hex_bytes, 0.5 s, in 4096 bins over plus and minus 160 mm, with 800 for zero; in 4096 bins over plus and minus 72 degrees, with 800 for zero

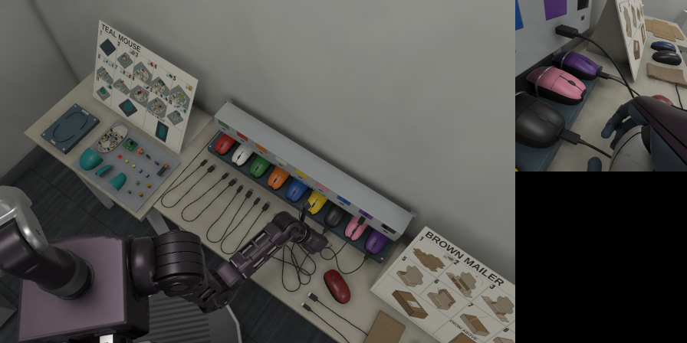R 212 1237 379, 18 88 43, 78 14 -62, 14, tips 14 21 91, 14 58 91, 6 36 62, -9 33 56, -18 33 50. Base. Camera 1293, 2 90 43, 100 -2 0

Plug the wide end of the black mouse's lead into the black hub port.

5B35E674694E77F49FD1F800800800800800800800800800800800800800800800800800800
